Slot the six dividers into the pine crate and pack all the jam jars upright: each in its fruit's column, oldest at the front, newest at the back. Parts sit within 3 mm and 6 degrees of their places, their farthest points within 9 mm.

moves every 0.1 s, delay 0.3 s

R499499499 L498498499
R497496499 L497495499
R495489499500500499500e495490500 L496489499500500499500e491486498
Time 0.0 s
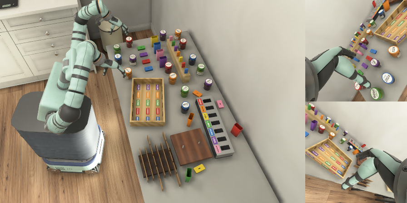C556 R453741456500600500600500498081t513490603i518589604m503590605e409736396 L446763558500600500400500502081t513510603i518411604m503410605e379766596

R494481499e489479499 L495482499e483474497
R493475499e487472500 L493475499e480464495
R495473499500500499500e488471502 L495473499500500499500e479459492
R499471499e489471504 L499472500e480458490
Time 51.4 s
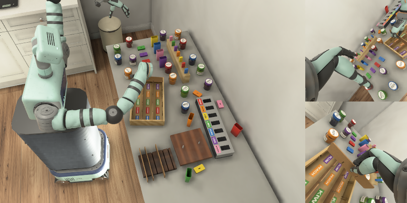C556 R492794495508600499501500600000t512534605i517545605m503544606e453764410 L451727553500600500401500489081t513510603i518411604m503410605e359706567

hold
hold
R500499499500496500500
R500500498500492500500
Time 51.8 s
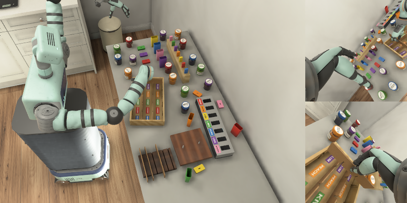C556 R492798495509600501498500600000t512534605i517545605m503544606e453766410 L451727552500600500401500489081t513510603i518411604m503410605e359706567

R499503499500494500500
R499507499
R500509498
R499509499
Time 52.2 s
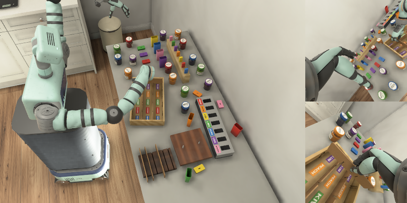C556 R492799495508600501491500600000t512534605i517545605m503544606e453766412 L451727552500600500401500489081t513510603i518411604m503410605e359706567

R499507499
R498505499
R497503499
hold
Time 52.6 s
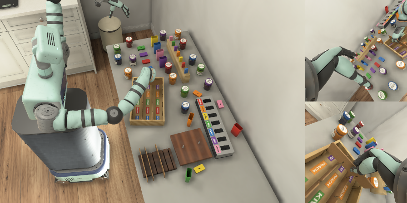C556 R492803495508600501491500600000t512534605i517545605m503544606e452769412 L451727552500600500401500489081t513510603i518411604m503410605e359706567

R499500498500500502500
R500502499500500505500
R500503499500500506500
R501503499500500505500
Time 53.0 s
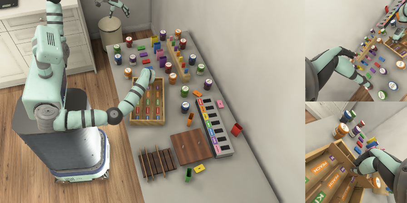C556 R492805495508600501491500600000t512534605i517545605m503544606e452770412 L451727552500600500401500489081t513510603i518411604m503410605e359706567

R500505499500500503500
R499507499
Rt500516493
R499500498
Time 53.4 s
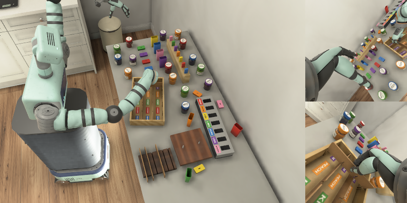C556 R493807495500600501491499600000t512534605i517545605m503544606e451770416 L451727552500600500401500489081t513510603i518411604m503410605e359706567

hold
hold
R499503498502500500500t501520491i499487495m501491496
R499508498503500500500t503532482i498480489m502487493
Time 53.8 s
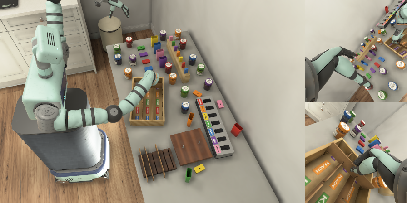C556 R493809495500600501491499600000t512534604i517545605m503544606e451771416 L451727552500600500401500489081t513510603i518411604m503410605e359706567

R499510498t506538474i498475484m502484490
R499512498t506539473i498475484
R499512499
R499511500
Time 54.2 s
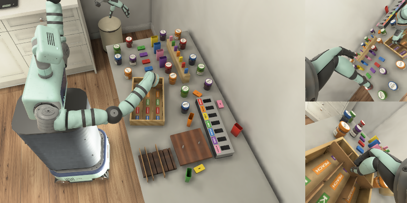C556 R493811495499600503491497600000t512535604i518544605m502544606e451773415 L451727552500600500401500489081t513510603i518411604m503410605e359706567

R499507499
hold
hold
hold
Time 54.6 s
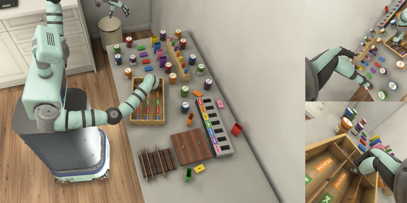C556 R493816495499600503491497600000t513535604i518544605m503543605e450775416 L451727552500600500401500489081t513510603i518411604m503410605e359706567

R499500499
R499499499
R499498499
hold
hold
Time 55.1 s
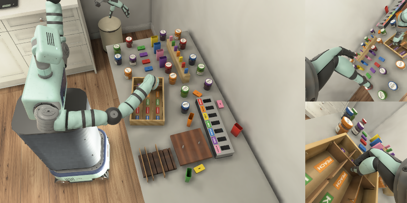C556 R493816495500600503491497600000t513535604i518544605m503543605e450775416 L451727552500600500401500489081t513510603i518411604m503410605e359706567

Rt502522490i499487494m501492496
Rt501500500i500499500m500499500
Rt500499500i499501500m500501500
Rt499499500i497502500m500502500
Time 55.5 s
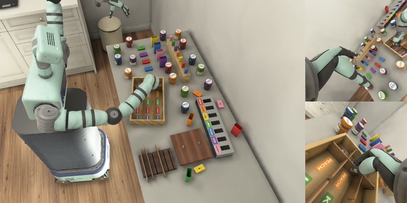C556 R493816495500600503491497600000t513535604i519544605m504544605e451775416 L451727552500600500401500489081t513510603i518411604m503410605e359706567

R499499498t499499499i499502499m500502499
Rt499498499i499502499m500503499
Rt499492500i500509500m499509500
Rt500489500i500511500m499511500
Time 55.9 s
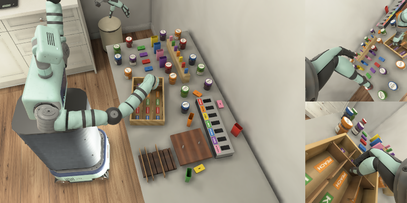C556 R493816495499600503491497600002t513532605i518547605m504546606e451775416 L451727552500600500401500489081t513510603i518411604m503410605e359706567

Rt500492500i500508501m500508500
Rm500504500
hold
hold
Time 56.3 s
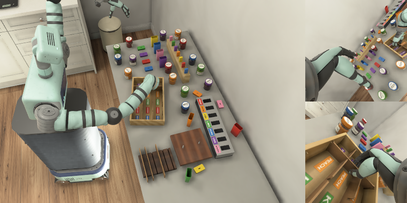C556 R493816495499600503491497600020t513523604i518556605m503556605e451775415 L451727552500600500401500489081t513510603i518411604m503410605e359706567

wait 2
R498494499
R498486499
R499475498501502500500e504486496
R499463496501506500500
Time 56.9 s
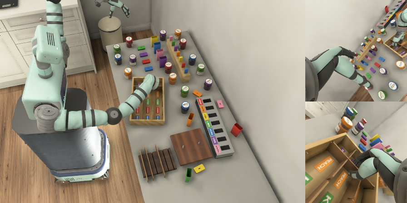C556 R493815495499600503491497600022t513522604i518557605m503557605e451775415 L451727552500600500401500489081t513510603i518411604m503410605e359706567

R500458487500510500500
R502460474499513500500
R504470461500514500500
R505484453500515501500
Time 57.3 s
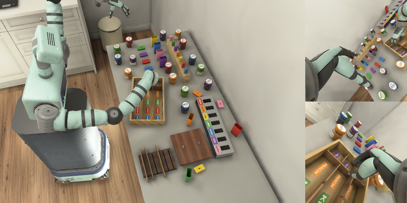C556 R493801493500600504499496600022t513522604i518557605m503557605e453768410 L451727552500600500401500489081t513510603i518411604m503410605e359706567

R506494449500515501500
R507498448500514501500
R507499447499514501500
R506498448499515500500
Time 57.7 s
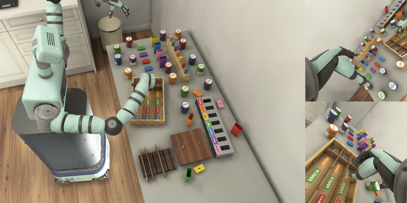C556 R496793474501600503522497597022t513522604i518557605m503557605e454764389 L451727552500600500401500489081t513510603i518411604m503410605e359706567

R506498447500515500500
R506499447500514501500
R506499448499514501500
R506499448499515501500
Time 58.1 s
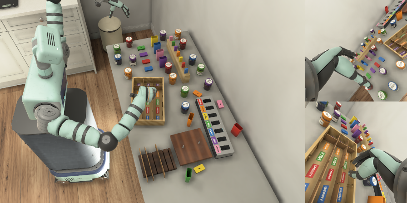C556 R500793451501600503544497590022t513522604i518557605m503557605e449763370 L451727552500600500401500489081t513510603i518411604m503410605e359706567

R506499448499515500500e481492471
R506498449499514500500e481491474
R507498448500514501500
R507499448499515501500
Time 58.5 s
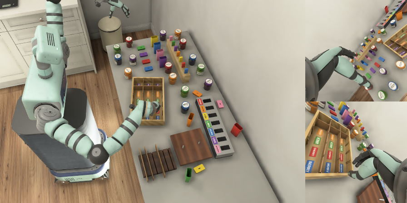C556 R504793428501600502563498578022t513522604i518557605m503557605e441761355 L451727552500600500401500489081t513510603i518411604m503410605e359706567

R506499449499515500500
R506499449499514500500
R506499448499514500500
R506501449499515500500
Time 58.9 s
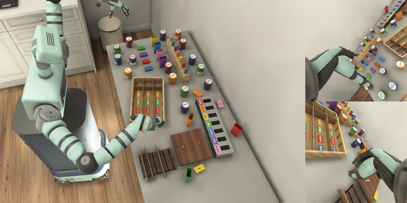C556 R507793405500600501579499562022t513522604i518557605m503557605e432758344 L451727552500600500401500489081t513510603i518411604m503410605e359706567

R506509453499515500500
R505522460499515500500
R503530473500513500500
R501530486500509500500
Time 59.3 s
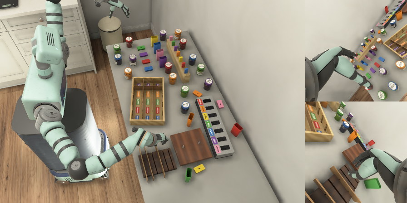C556 R511795383500600501590500543022t513522604i518557605m503557605e425756338 L451727552500600500401500489081t513510603i518411604m503410605e359706567

R499522495499505500500
R499509500
R499500501
hold
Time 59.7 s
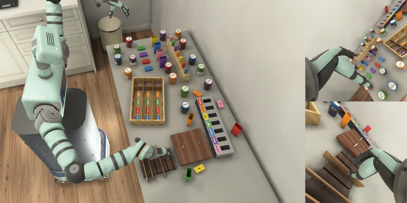C556 R512808375500600500596500529022t513522604i518557605m503557605e423760337 L451727552500600500401500489081t513510603i518411604m503410605e359706567

hold
hold
hold
R499498501
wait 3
R499507501500501500500t500504500i500494500m500495500
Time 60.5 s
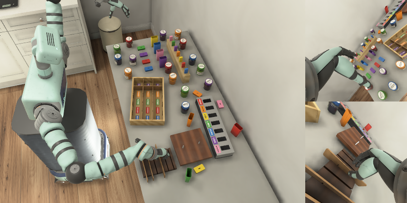C556 R512808375500600500596500529022t513522604i518557605m503557605e423761337 L451727552500600500401500489081t513510603i518411604m503410605e359706567

R499514501
R499515500t500504500i500494500m500495500
R498513500t500503500i500494500m500495500
R498506500t500503500i500494500m500495500
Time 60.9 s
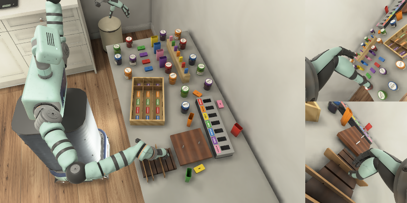C556 R512812375500600500596500528016t513524604i518553606m503553605e423762337 L451727552500600500401500489081t513510603i518411604m503410605e359706567

R499501500t500503501i500494500m500495500
Rt500503501i500493500m500495500
Rt500504500m500495500
Rt500506500m500495500
